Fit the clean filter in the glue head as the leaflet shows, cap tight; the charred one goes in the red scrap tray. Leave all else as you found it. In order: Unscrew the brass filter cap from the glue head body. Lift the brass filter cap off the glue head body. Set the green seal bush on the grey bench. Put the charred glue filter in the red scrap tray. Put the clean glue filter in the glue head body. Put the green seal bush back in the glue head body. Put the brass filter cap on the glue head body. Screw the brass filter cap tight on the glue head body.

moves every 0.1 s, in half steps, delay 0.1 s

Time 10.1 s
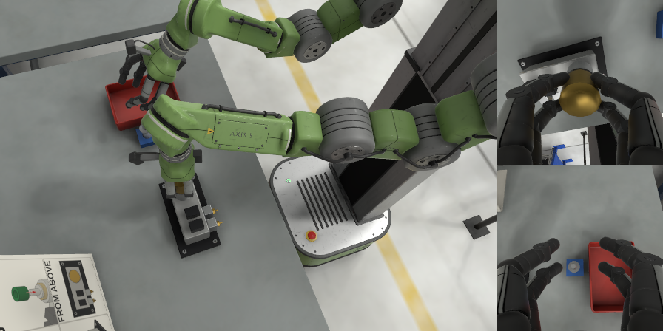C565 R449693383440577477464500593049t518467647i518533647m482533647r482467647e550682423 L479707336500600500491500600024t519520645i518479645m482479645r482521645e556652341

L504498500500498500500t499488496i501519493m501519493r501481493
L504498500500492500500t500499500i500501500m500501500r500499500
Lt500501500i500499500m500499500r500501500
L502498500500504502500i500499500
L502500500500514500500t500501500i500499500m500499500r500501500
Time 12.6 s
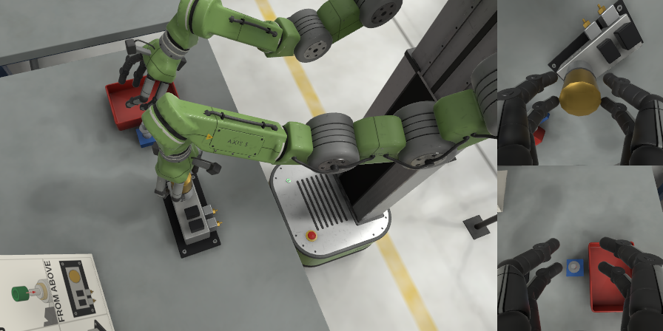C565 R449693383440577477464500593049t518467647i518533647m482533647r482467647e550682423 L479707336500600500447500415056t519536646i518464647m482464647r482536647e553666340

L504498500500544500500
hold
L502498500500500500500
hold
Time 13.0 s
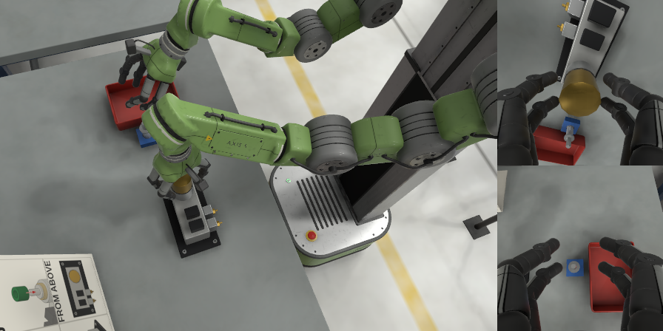C565 R450693383440577477464500593049t518467647i518533647m482533647r482467647e550682423 L479707336500600500423500436056t519536646i518464647m482464647r482536647e553666340

hold
L504498500500530500500t500495500i500506500m500506500r500494500
L504498500500556500500t500489500i500512500m500511500r500489500
L502498500500544500500t500488500i500512500m500512500r500488500
L502498500t500488500i500513500m500512500r500487500
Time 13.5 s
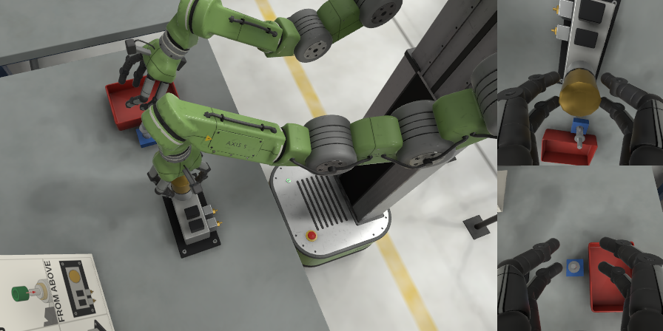C565 R450693383440577477464500593049t518467647i518533647m482533647r482467647e550682423 L479707336500600500410500457041t519528647i518471647m482471647r482529647e553667340

Lt500496499i500507498m500507498r500493498
L504498500500492502500t500486494i500524490m500523491r500478491
L504498500500454502500t500473487i500540478m500539479r500463480
L502496498500412500500t500474488i500536481m500535482r500466482
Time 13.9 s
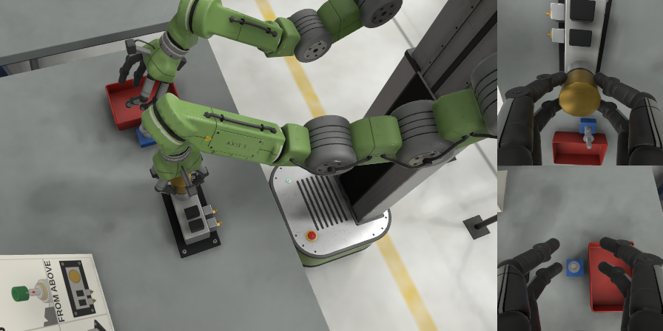C565 R449693383440577477464500593049t518467647i518533647m482533647r482467647e550682423 L479707336500600500411500454029t519523646i518478646m482478646r482521646e553667340

L502494498500392500500t500474487i500538480m500536481r500465481
L504494500500388500500t499471486i500542477m500540478r500461478
L504494500500390500500t499468483i500546472m500544473r500457474
L504494500500390500500t499466482i500547470m500545472r500456472e500486500
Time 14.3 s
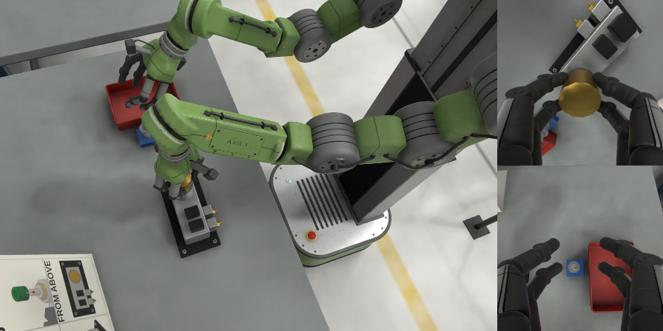C565 R449693383440577477464500593049t518467647i518533647m482533647r482467647e550682423 L479707336500600500471500404027t519522645i518478646m482479645r482520645e554663341

L504494500500388502500
L504494500500388502500
L504494500500388500500
L502494502500390500500
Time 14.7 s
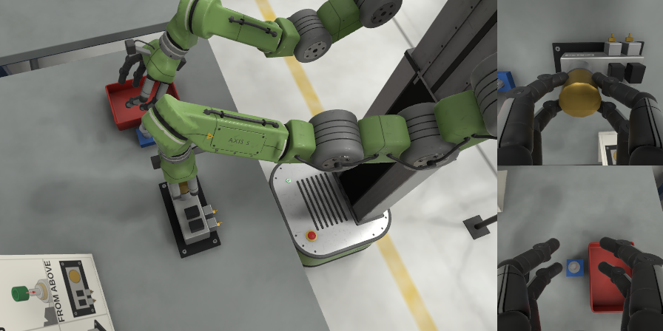C565 R449693382440577477463500593049t518467647i518533647m482533647r482467647e550682423 L479707335500600500551500414027t520521645i518478646m482479645r482520645e555660341

L502494502500390500500e498484500
L502494502500390502500
L502494502500388502500
L502494502500388502500
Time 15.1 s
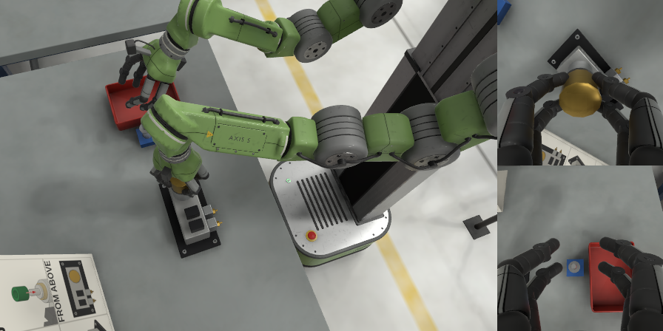C565 R450693382440577477463500593049t518467647i518533647m482533647r482467647e550682423 L479707335500600500598500480027t520521645i518479646m482479645r482520645e556656341

L502494502500390500500
L502494502500390500500
L500494502500388502500e498484500
L500494502500390502500e498496500
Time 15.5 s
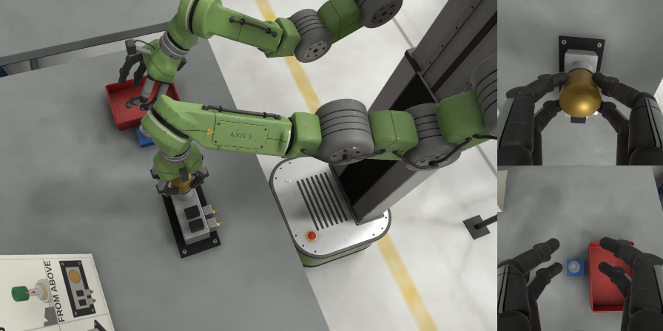C565 R450693382440577477464500593049t518467647i518533647m482533647r482467647e550682423 L479707335500600500580500559027t520521645i518479646m482479645r482520645e556652341

L500494502500390502500e494498500
L500494500500388500500e496498500
L500494500500388500500e496498500
L500494500500396500500e496498500
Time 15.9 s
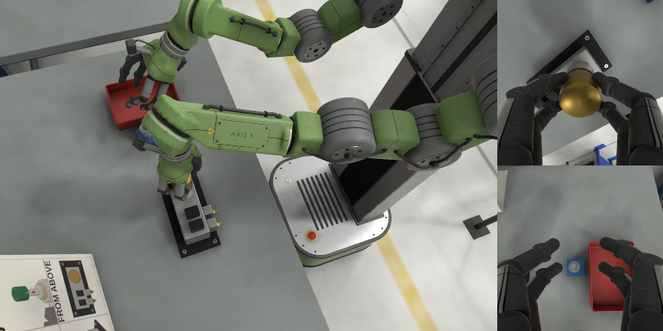C565 R450693382440577477464500593049t518467647i518533647m482533647r482467647e550682423 L479707336500600500510500600026t520521645i518479646m482479645r482520645e556652341

L500494500500436502500
L500494500500476502500
hold
hold
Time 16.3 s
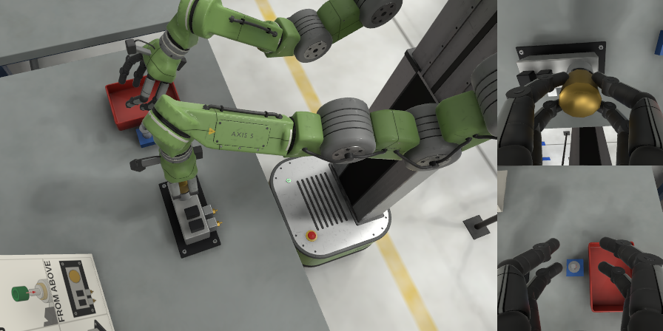C565 R450693383440577477464500593049t518467647i518533647m482533647r482467647e550682423 L479707336500600500470500595027t520521645i518479646m482479645r482520645e556652341

L500494500500496500500t499474487i501538480m501536481r501465481
L500494500500492500500t499491497i500514496m500514496r500487496
L500494500500500500500t500501500i500500501m500500501r500500501
L502496500500510500500t500501500i500499500m500499500r500501500
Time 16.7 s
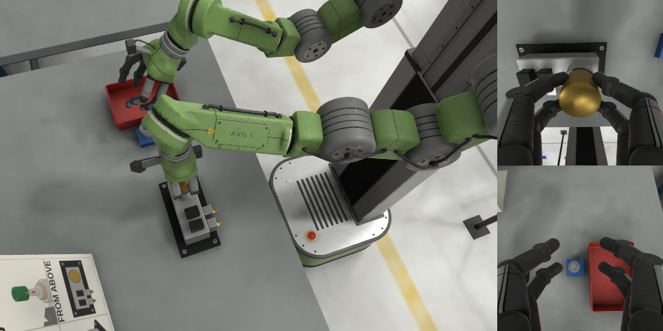C565 R450693383440577477464500593049t518467647i518533647m482533647r482467647e550682423 L479707336500600500467500594029t520522645i518478646m482478646r482521646e556651341

L502496500500520500500t500501499i500499499m500499499r500501499
L502498500500532500500t500501500i500499499m500499499r500501499
L502498500500564500500t500506500i500495499m500495499r500505499
L504500500500596500500t499511501i500488500m500488500r500512500
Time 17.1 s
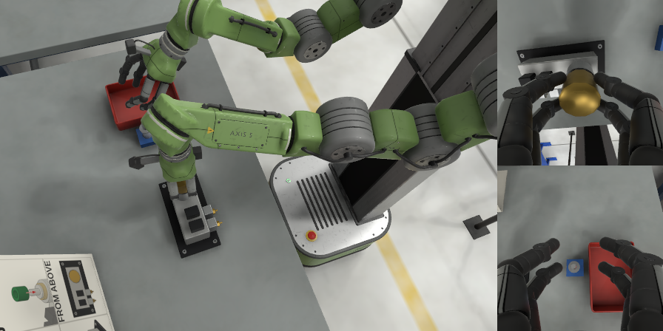C565 R449693383440577477464500593049t518467647i518533647m482533647r482467647e550682423 L479706336500600500486500599034t520524645i518474646m482475646r482525646e556652341

Re498498498 L504500500500610500500m500487500r500512500e496524498
L504500500500612500500t499506501i500494501m500493501r500507501
L502498500500612500500
L502498498500612500500
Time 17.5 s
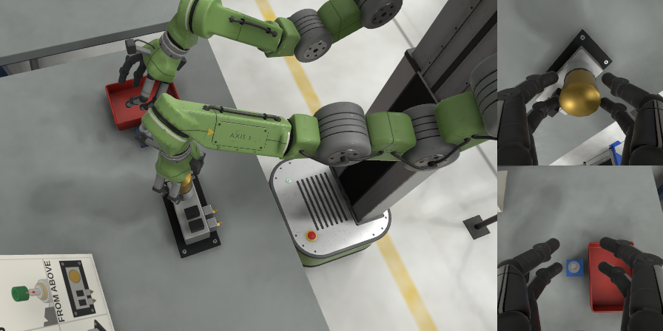C565 R450693383440577477464500593049t518467647i518533647m482533647r482467647e550682423 L479707336500600500563500578055t519535646i518464647m482464646r482536646e555657341

L504500500500610500500
L504498500500610500500
L502498500500612500500
L502498500500612500500
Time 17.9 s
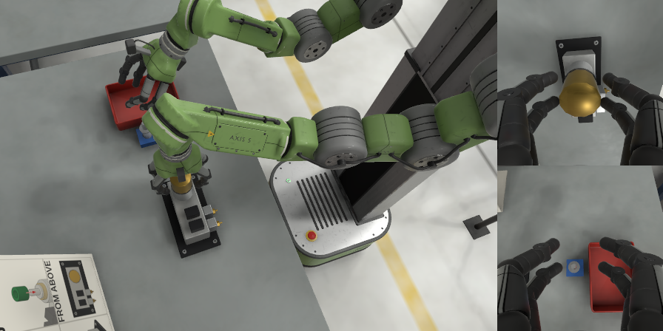C565 R449693383440577477464500593049t518467647i518533647m482533647r482467647e550682423 L479707336500600500600500506055t519536647i518464647m482464647r482536647e555660341

L502498500500612500500
L502498500500612500500
L504500500500612500500
L504500500500612500500
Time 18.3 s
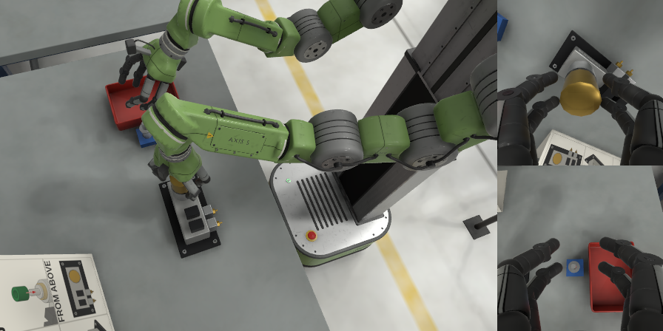C565 R449693383440577477464500593049t518467647i518533647m482533647r482467647e550682423 L479707336500600500571500429055t519536647i518464647m482464647r482536647e554663340

L502498500498610500500
L502498500498610500500
L504498500500612500500
L504498500500612500500
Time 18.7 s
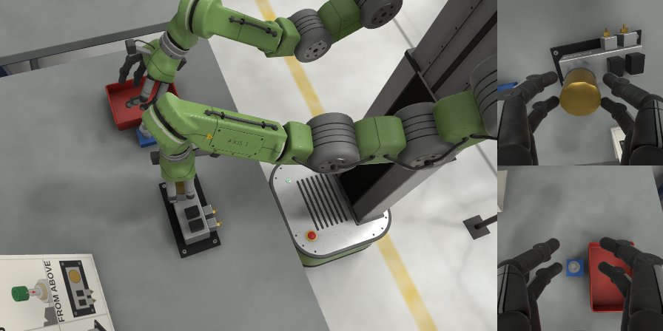C565 R450693383440577477464500593049t518467647i518533647m482533647r482467647e550682423 L479707336500600500495500400055t519536647i518464647m482464647r482536647e553665340

L504498500500612500500
L502498500500604500500
L502498500500566500500
hold
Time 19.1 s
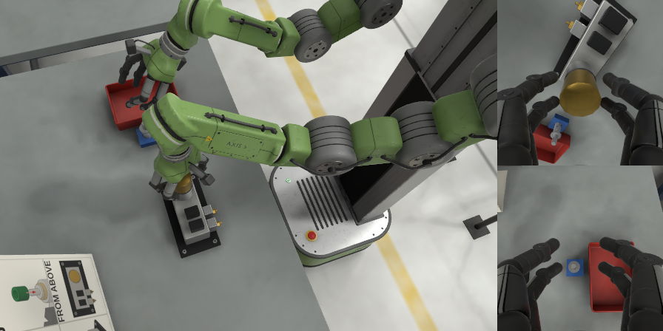C565 R450693383440577477464500593049t518467647i518533647m482533647r482467647e550682423 L479707336500600500426500432055t519536647i518464647m482464647r482536647e553667340

hold
hold
L504498500500530500500t500494500i500506500m500506500r500494500
L504498500500556500500t500489500i500512500m500511500r500489500
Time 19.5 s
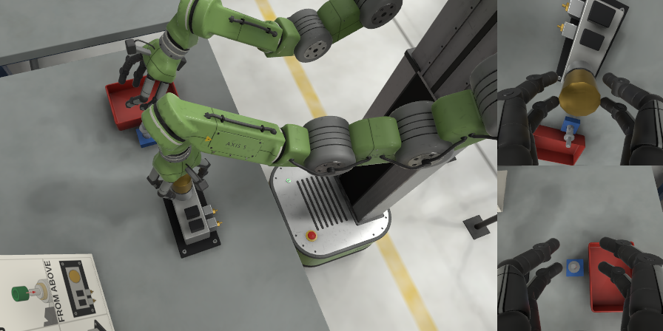C565 R450693383440577477464500593049t518467647i518533647m482533647r482467647e550682423 L479707336500600500422500438055t519535647i518464647m482464647r482536647e553667340

L504498500500542500500t500488500i500512500m500512500r500488500
L502498500500516500500t500488500i500513500m500512500r500488500
Lt500496499i500507498m500506499r500494499
L504500500500492500500t500486494i500521491m500521492r500481492
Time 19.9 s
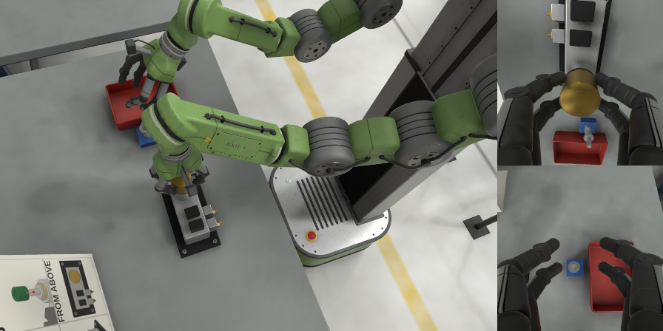C565 R449693383440577477464500593049t518467647i518533647m482533647r482467647e550682423 L479706336500600500409500459031t519523647i518476648m482475647r482523647e552668340

L504500500500454502500t500475488i500537481m500536482r500466483
L502498500500412502500t500475488m500535482r500466483
L502496500500392500500t499475488i500536481m500536481r500465482
L502496500500390500500t499472486i500540477m500539478r500461478
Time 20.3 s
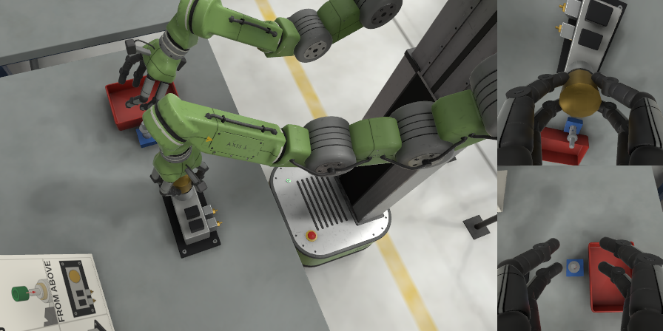C565 R449693383440577477464500593049t518467647i518533647m482533647r482467647e550682423 L479707336500600500435500424026t520521645i518479646m482479645r482521645e553666340

L502496500500388500500t499469484i500544473m500543474r500457474
L502494500500388500500t499468483i500546471m500545472r500456472
L504494500500388500500
L504494500500390500500
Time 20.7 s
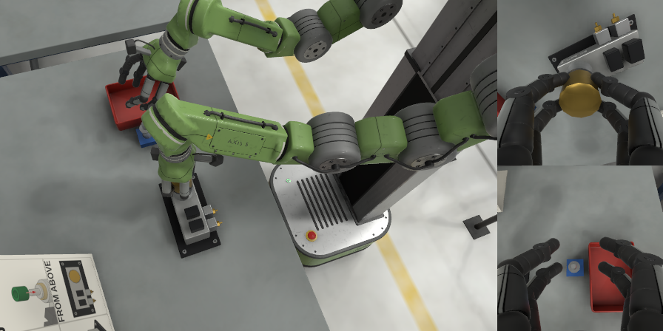C565 R449693382440577477464500593049t518467647i518533647m482533647r482467647e550682423 L479707336500600500512500401024t520520645i518479645m482479645r482520645e554662341

L504494500500390500500
L504494500500388500500e502482500
L504494500500390500500
L502494500500390500500
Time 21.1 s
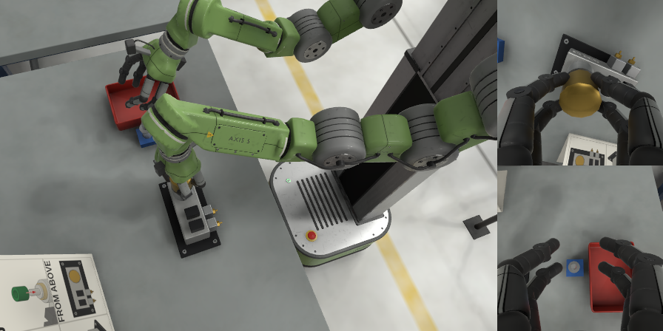C565 R449693383440577477464500593049t518467647i518533647m482533647r482467647e550681423 L479707336500600500582500443024t520520645i518479645m482479645r482521645e555658341

L502494500500390500500
L504494500500388502500e500484500
L504494500500388502500
L502494500500390500500e498486500
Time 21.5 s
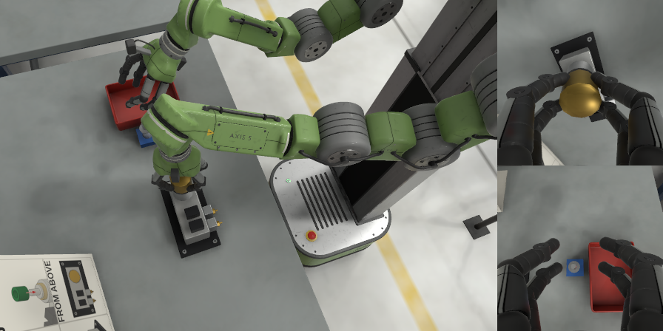C565 R449693383440577477464500593049t518467647i518533647m482533647r482467647e550681423 L479707336500600500598500522024t520520645i518480645m482479645r482521645e556654341

L502494500500390500500
L502494500500388502500
L504494500500388502500e498486498
L502494500500388500500e498496498
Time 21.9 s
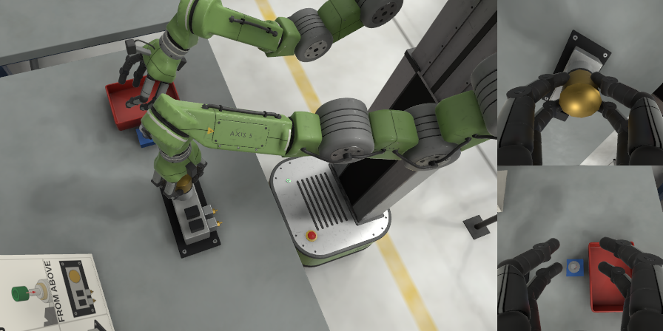C565 R450693383440577477464500593049t518467647i518533647m482533647r482467647e550681423 L479707336500600500549500587024t520520645i518480645m482479645r482521645e556651341

L502494500500390500500e496496498
L502494500500398502500e498496500
L502496500500436502500
L502496500500476500500
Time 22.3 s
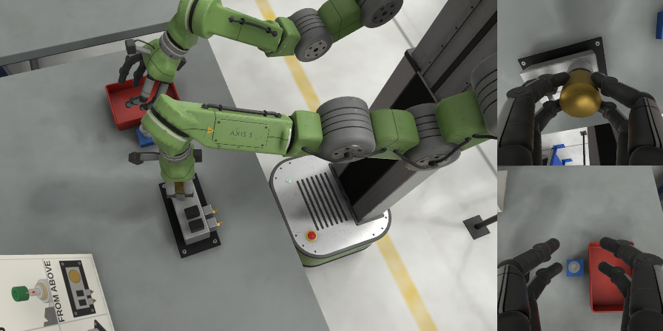C565 R449693383440577477464500593049t518467647i518533647m482533647r482467647e550681423 L479707336500600500476500597024t520520645i518480645m482479645r482521645e556651341

Lt498471485i501543474m501542475r501458475
Lt498477489i501535481m501535482r501465482
L502496500500500502500t499481492i501530486m501529487r501471487
L502496500500494502500t500493498i500511497m500511497r500489497
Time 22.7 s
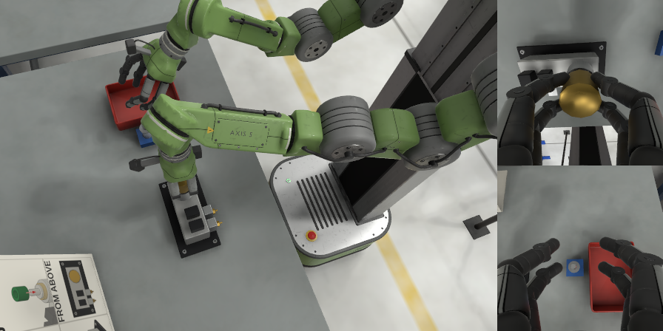C565 R449693383440577477464500593049t518467647i518533647m482533647r482467647e550681423 L479707336500600500471500596025t520520645i518479645m482479645r482521645e556651341

L502496500500492500500t501500500i500500501m500501500r500500501
L502496500500500500500t500501500i500499500m500499500r500501500
L502498500500510500500t500501499i500499499m500499499r500501499
L502498500500518500500t499501499i500499499m500499499r500501499
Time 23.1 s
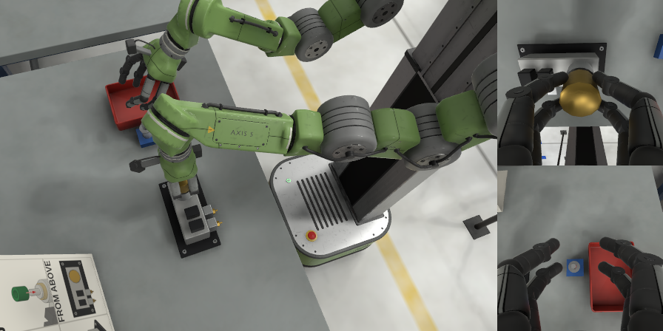C565 R450693383440577477464500593049t518467647i518533647m482533647r482467647e550681423 L479706336500600500469500595029t520522646i518477647m482476646r482523646e556650341

L504498500500530500500t499505500i500494500m500496500r500505500
Re498498498 L504500500500564500500t499514501i500487500m500488500r500512500e496518500
L504500500500596500500t499514501i500489500r500512500
L504500500500608500500t499507501m500492501r500507501
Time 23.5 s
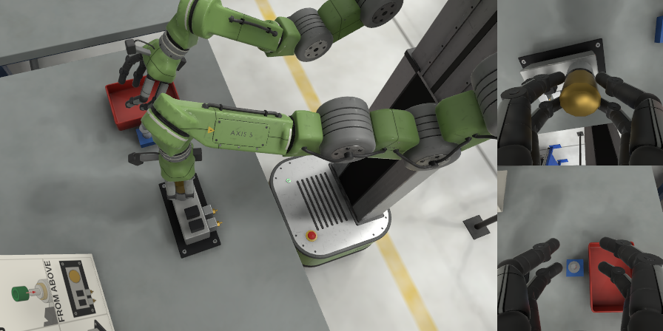C565 R449693383440577477464500593049t518467647i518533647m482533647r482467647e550681423 L479706336500600500505500600048t519532646i518468646m482469646r482532646e556653341

L504498500500610500500m500497501
L504500500500612500500
L502498500500612500500i500500501
L502500500498612500500
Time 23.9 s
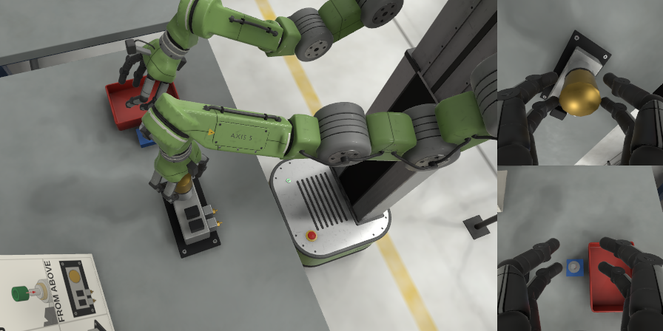C565 R449693383440577477464500593049t518467647i518533647m482533647r482467647e550681423 L479706336500600500577500563056t519536647i518464646m482463647r482536647e556657340

L502498502500612500500
L504498500500612500500
L504498498500612500500
L504500500500610500500
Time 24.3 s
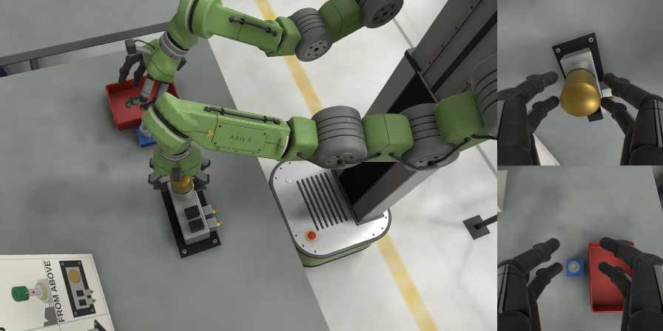C565 R449693383440577477464500593049t518467647i518533647m482533647r482467647e550681423 L479706336499600500599501484055t519536647i518464647m482463647r482536647e555660340

L502498500500610500500
L502498500498612500500
L502498500498612500500
L504498500500612500500
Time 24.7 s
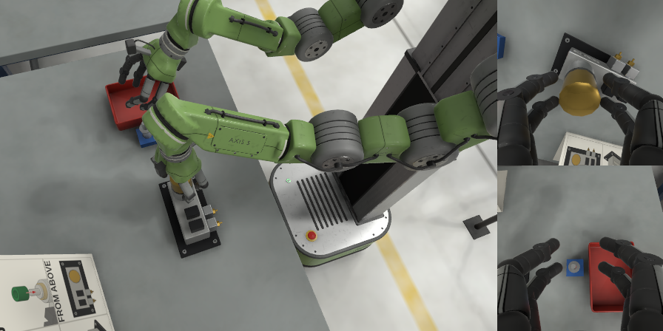C565 R449693383440577477464500593049t518467647i518533647m482533647r482467647e550681423 L479706336499600500554500416055t519536647i518464647m482463647r482536647e554663341

L502498500500612500500
L502498500500612500500
L504498500500612500500
L504498500498612500500
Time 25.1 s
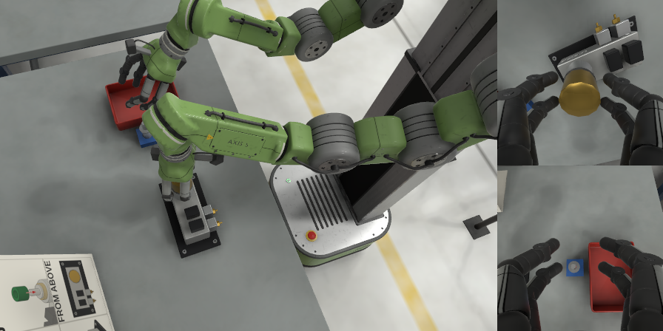C565 R450693383440577477464500593049t518467647i518533647m482533647r482467647e550681423 L479706336500600500474500404055t519536647i518464647m482463647r482536647e553665340

L502498502498604500500
L502498502500564500500
L504500500500522500500
L504498498500504500500
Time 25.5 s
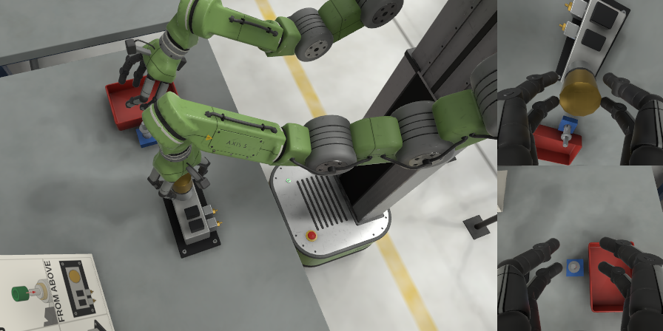C565 R449693383440577477464500593049t518467647i518533647m482533647r482467647e550681423 L479706336500600500424500435055t519536647i518464647m482464647r482536647e553667340

hold
L502498500500504500500t500497500i500503500m500503500r500497500
L502498500500530500500t500492500i500509500m500509500r500491500
L504498500500554500500t500488500i500512500m500512500r500488500
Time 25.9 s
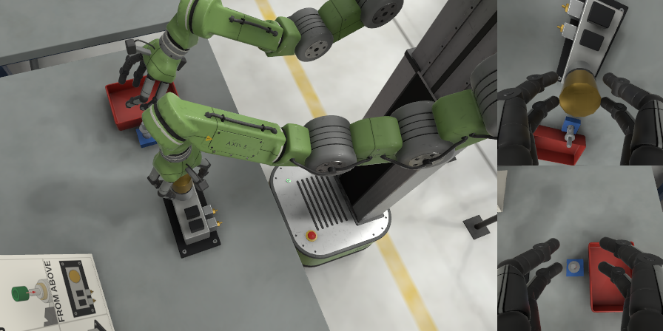C565 R450693383440577477464500593049t518467647i518533647m482533647r482467647e550681423 L479706336500600500421500439052t519534647i518466647m482465647r482535647e553667340

L504498500500540500500t500488500i500513500m500512500r500487500
Lt500492500i500508500m500509500
Lt500490497i500516495m500516495r500484495
L504498500500492500500t500477489i500535482m500534483r500466483
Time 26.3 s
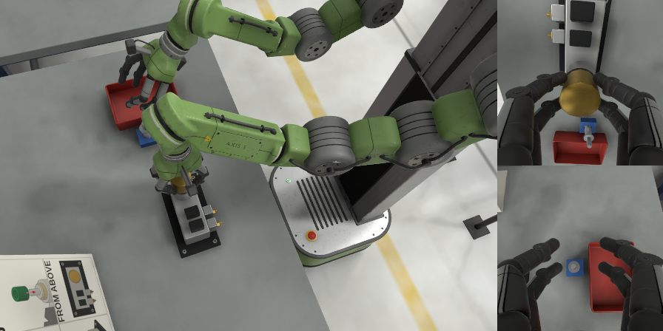C565 R449693383440577477464500593049t518467647i518533647m482533647r482467647e550681423 L479706336500600500409500459030t519523647i518477648m482476647r482524648e553667340

L504498500500454500500t500469483i500544473m500543474r500456473
L502496500500412502500t500476488i500535481m500534482r500464481
L502494500500392502500t499476488i500537480m500536481r500463480
L504492500500390500500t499473486i500541475m500540477r500459476
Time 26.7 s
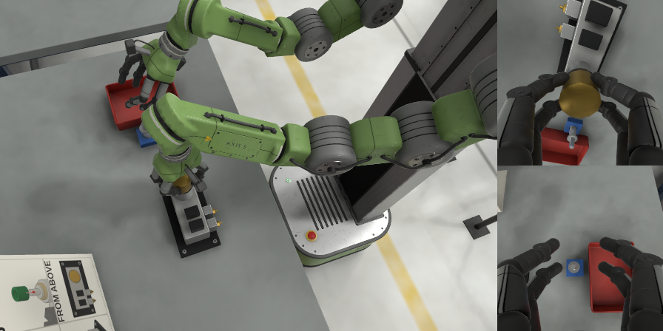C565 R449693383440577477464500593049t518467647i518533647m482533647r482467647e550681423 L479707336500600500435500424024t520520645i518479646m482479645r482521646e554666340

L502492500500390500500t499470483i500545471m500544473r500455472
L502492500500388502500t499468482i500547469m500546471r500454470
L504492500500388502500
L504492500500390500500m500545471e498480500
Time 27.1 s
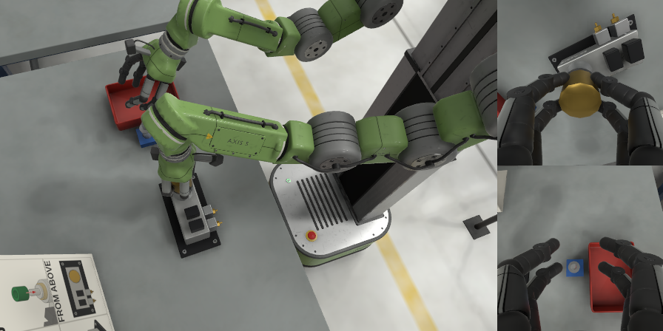C565 R449693383440577477464500593049t518467647i518533647m482533647r482467647e550681423 L479707336500600500512500401024t520519645i518479646m482479645r482521646e555662340

Re496502498 L502492500500390500500e496480500
L504490500500390500500e496484500
Re496502498 L504490500500388500500e498480500
L504490500500388500500
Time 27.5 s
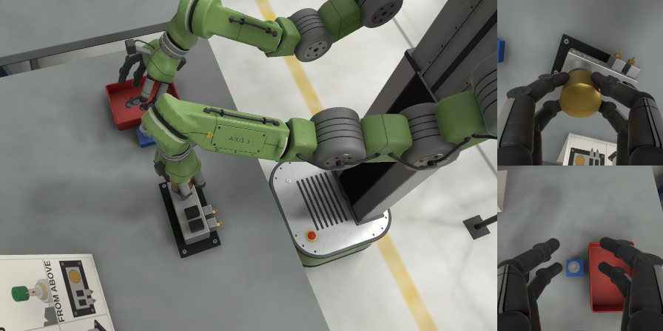C565 R449693382440577477464500593049t518467647i518533647m482533647r482467647e550681423 L479707336500600500582500442024t520519645i518479646m482479645r482521646e555658341

L504490500500390502500
L504490500500390500500
L502488500500390500500
L502488500500388500500e494484500
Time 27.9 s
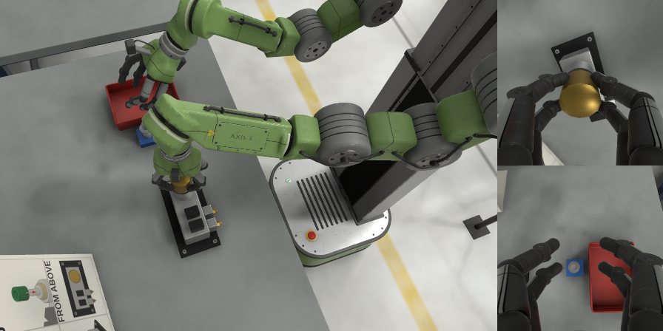C565 R449693383440577477464500593049t518467647i518533647m482533647r482467647e550682423 L479707336500600500598500522024t520519645i518480646m482479645r482521646e556653341

L504488500500388502500
L504488500500390502500
L504488500500390500500e496480498
L504486500500390500500e494490498
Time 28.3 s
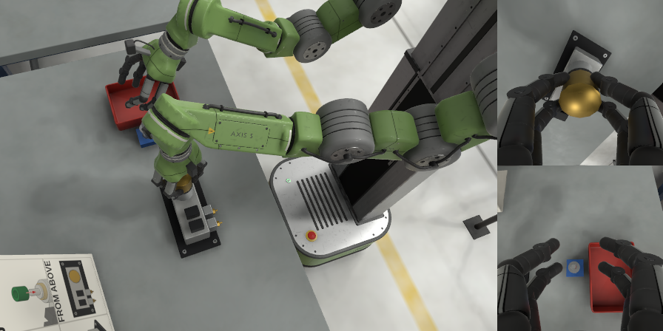C565 R449693382440577477463500593049t518467647i518533647m482533647r482467647e550682423 L479707336500600500550500587024t520519645i518480646m482479645r482521646e557651341

L504486500500388500500e494496498
L504486500500396502500e494496498
L506496500500436500500e496496498
L504502500500476498500t498469483i501547469m501545471r501454470
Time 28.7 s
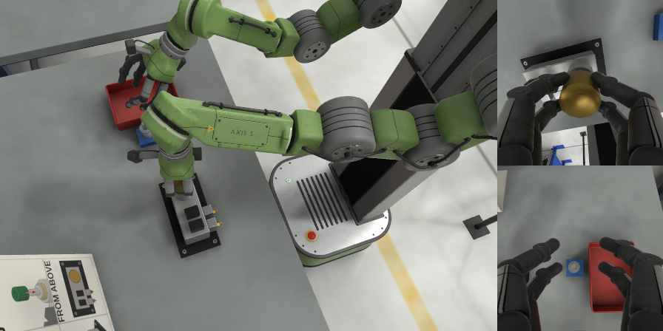C565 R450693383440577477463500593049t518467647i518533647m482533647r482467647e550682423 L479705336499600500475500597024t520519645i518480646m482479645r482521646e556651341

hold
Li501547469m501545471r501454470
Rt500498500i500503500m500503500r500498500 L504496502i501547469m501545471r501454470
Rt500495500i500506500m500506500r500495500 L504486502i501547469m501545471r501454470
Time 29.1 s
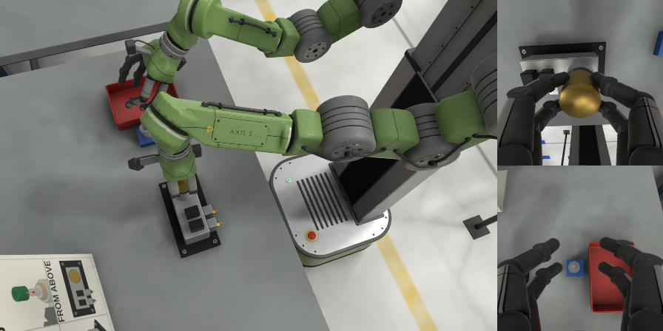C565 R449693382440577477464500593049t518467647i518533647m482533647r482467647e550682423 L479705335500600500471500596024t520519645i518480646m482479645r482521646e556650341

Ri500505500m500505500 L506476502i501547469m501545471r501454470
L504460500i501547469m501545471r501454470
R504498496 L504448498500500502500i502547469m502545471r502454470
R516498478500494500500 L508440482498500508500t498469483i502547469m502545471r502454470
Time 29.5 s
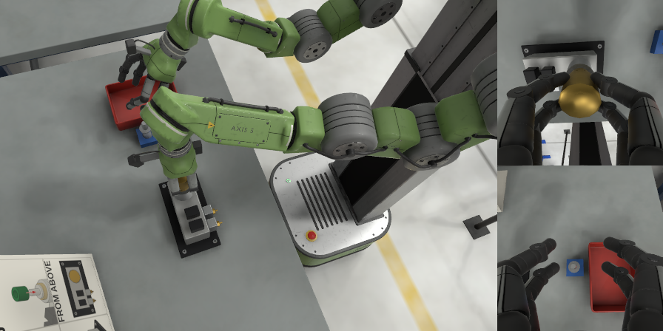C565 R450693382440577477464500593059t518463647i518538647m482538647r482463647e550682423 L479699336500600500471500596024t520519645i518480646m482479645r482521646e556646341

R529498455500488498500 L515448464494500514500i502547469m502545471r502454470
R543496433502484498500e502496492 L521470442490500522500i502547469m502545471r502454470e542536483
R552496417502480500500 L528490423489500528500i502547469m502545471r502454470
R558496407500478500500 L530502413487500532500i502547469m502545471r502454470
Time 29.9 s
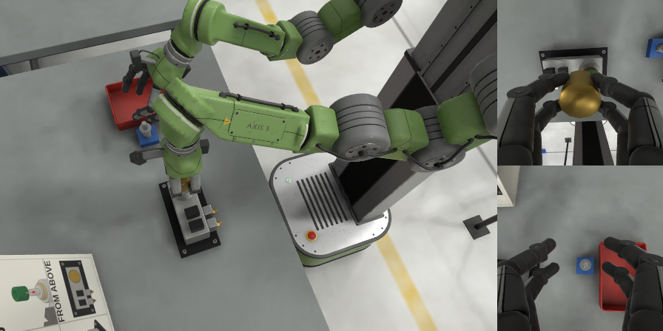C565 R456693372443577472455500589059t518462647i518538647m482538647r482462647e552682420 L481691326486599495471501596024t520519645i518480646m482479645r482521646e566653338

R556496407498478500500 L528502411487500532500i502547469m502545471r502454470
R556498409498478498500 L528506415487500532500i502547469m502545471r502454470
R554498411500478500500 L528504417485500532500i502547469m502545471r502454470
R554498413498478500500 L526504419485500532500i502547469m502545471r502454470
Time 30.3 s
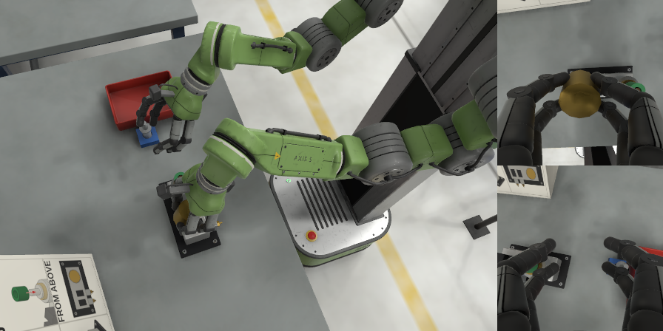C565 R468692351449577463441500581059t518462647i518538647m482538647r482462647e555681414 L486692307463592486471503596024t519519645i518480646m482479645r482521646e581666334

R552502417498478500500 L524504423487500530500i502547469m502545471r502454470
R537510439498484502500 L523504438488500524500i502547469m502545471r502454470
R523522466498490502500 L517502456492500518500i502547469m502545471r502454470
R512516488 L508500480496498510500i502547469m502545471r502454470
